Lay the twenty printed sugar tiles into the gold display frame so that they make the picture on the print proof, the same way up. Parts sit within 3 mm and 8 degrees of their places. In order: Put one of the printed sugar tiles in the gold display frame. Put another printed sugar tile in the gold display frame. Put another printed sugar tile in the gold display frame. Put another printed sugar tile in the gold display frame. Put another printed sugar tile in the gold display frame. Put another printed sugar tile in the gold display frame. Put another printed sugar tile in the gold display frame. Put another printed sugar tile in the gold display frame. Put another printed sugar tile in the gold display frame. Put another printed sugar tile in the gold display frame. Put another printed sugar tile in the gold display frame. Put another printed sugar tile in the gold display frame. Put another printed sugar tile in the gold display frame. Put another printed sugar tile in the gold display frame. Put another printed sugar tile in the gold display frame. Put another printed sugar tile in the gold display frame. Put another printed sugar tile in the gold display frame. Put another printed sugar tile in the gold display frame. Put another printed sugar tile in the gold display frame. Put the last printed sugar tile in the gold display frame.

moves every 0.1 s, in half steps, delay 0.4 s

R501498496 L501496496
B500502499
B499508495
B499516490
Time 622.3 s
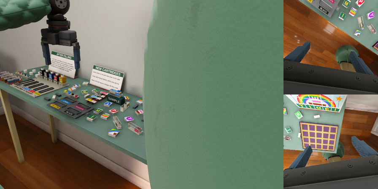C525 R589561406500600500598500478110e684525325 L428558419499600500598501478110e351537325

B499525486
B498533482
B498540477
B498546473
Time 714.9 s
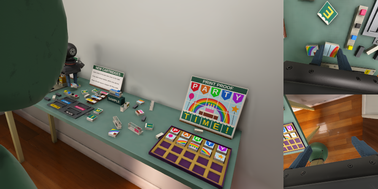C525 R645560348500600500585500447110e638548229 L398621520500600500444500417035e320566420

L593492417498470499500
L590492418498470499500
L589494420498472499500
L590496418500472500500e541490528
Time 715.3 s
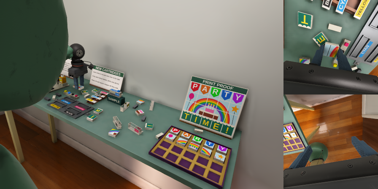C525 R645560348500600500585500447110e638548229 L415619506500600501461501408035e320565420

L590494418500470500500e545486529
L593494417498470499500e547484530
L587496419498470499500e553486532
L589496420498470499500e558486534
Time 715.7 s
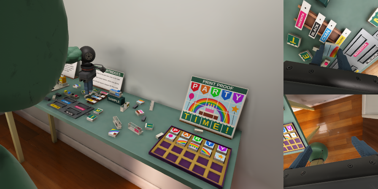C525 R645560348500600500585500447110e638548229 L435618487499600500483500401035e326562424

L587496421501472498500e561484533
L587498419501472498500
L590496418500470500500
L589498420498470499500e581484537
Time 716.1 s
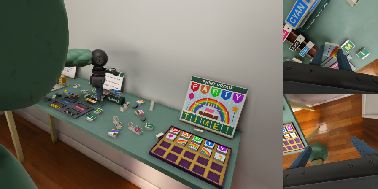C525 R645561348500600500585500447110e638548229 L452618473499600500503500400035e332560428

L587498421498472499500e581484535
L587498419498470499500e588482533
L588500417500470500500e593486532
L589500420500470500500e599486530
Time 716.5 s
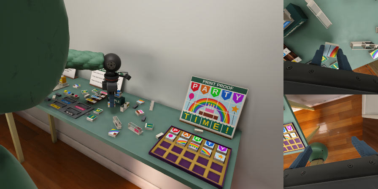C525 R645561348500600500585500447110e638548229 L470617456499600501523501403035e344557434

L589498422501472498500e603486527
L587500419501470498500e604486523
L586500419500470500500e611486520
L587500419498470499500e615488516
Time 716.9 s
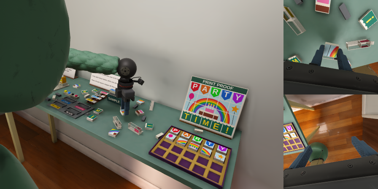C525 R645561348500600500585500447110e638548229 L488618440499600500543501410035e360552440

L586500423499472497500e612492511
L587502421499470497500e618494507
L582502424500470500500e613492503
L573502431500472500500e604490498
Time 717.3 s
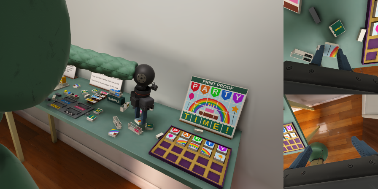C525 R645561348500600500585500447110e638548229 L507618424499600501561501420035e381548444

L558512445501472498500
L543518459501472498500
L521514480500482500500
L507504492
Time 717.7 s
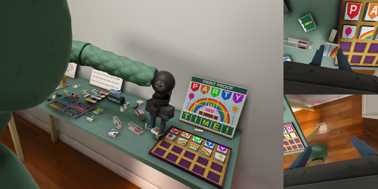C525 R645561348500600500585500447110e638548229 L525619408499600500576501435035e403545445

hold
L496498499
hold
hold
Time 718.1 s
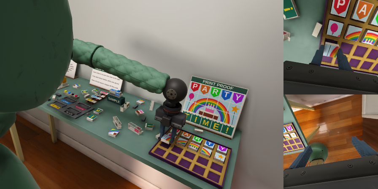C525 R645561348500600500585500447110e638548229 L533623401499600500585501448035e416545445

hold
L494498500
hold
L496498501
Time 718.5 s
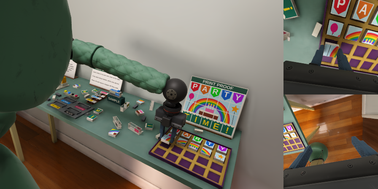C525 R645561348500600500585500447110e638548229 L533623401500600500585501447035e416545445

hold
hold
L498514499
L498530499
L498530499
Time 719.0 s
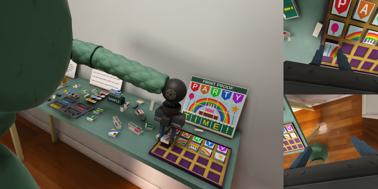C525 R645561348500600500585500447110e638548229 L532623401500600500585501447035e416545445

L498518499501500498510
L498504499501500498504
hold
hold
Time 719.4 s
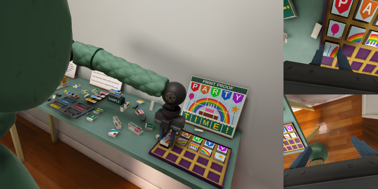C525 R645561348500600500585500447110e638548229 L532627401499600500585501447035e416547445

hold
hold
hold
L496470499
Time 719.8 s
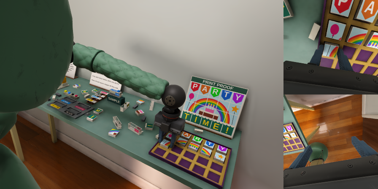C525 R645561348500600500585500447110e638548229 L532629401500600500585500447039e416549446

L493448502e499480496
L477448520500508500500e478480497
L457474541500514500508e451496503
L435490563500520500500
L422494578500522500500
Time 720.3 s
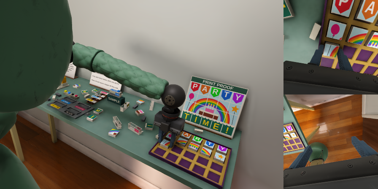C525 R645561348500600500585500447110e638548229 L532627401500600500585500447039e416548445

L416494582500524500500
L414494581500524500500e406518497
L414494581500522500500e408516493
L416494582500522500500e411516490
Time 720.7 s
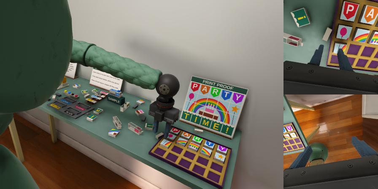C525 R645561348500600500585500447110e638548229 L525621409500600500580500440047e405545445

L416494582500522500500e418520488
L414494583502524501500e421518485
L414496583502524501500e423520483
L413496585500524500500e430520481
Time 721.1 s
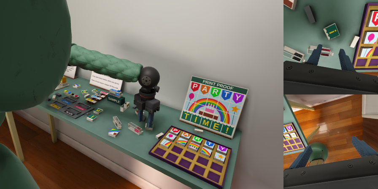C525 R645561348500600500585500447110e638548229 L508620426500600500569500428047e384549445

L416496582500522500500e437518481
L416496584502522501500e441516481
L416496582502522501500e441520481
L414498581500522500500e445522480
